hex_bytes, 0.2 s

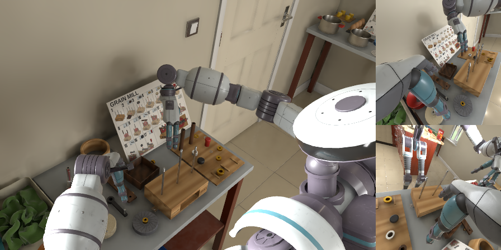R 48 1029 1134, 11 99 0, 0 0 -100, 119, tips 21 -12 153, 30 128 154, 6 128 155. L -126 980 817, 30 95 7, 23 0 -97, 119, tips 21 14 152, 30 -130 154, 6 -130 154. Base. Camera 1992, 7 65 76, 99 -11 0

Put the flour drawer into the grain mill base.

71A8468CD8237CA638005800800800800800800800800800800800800800800800000800800800800800800800800800800800800
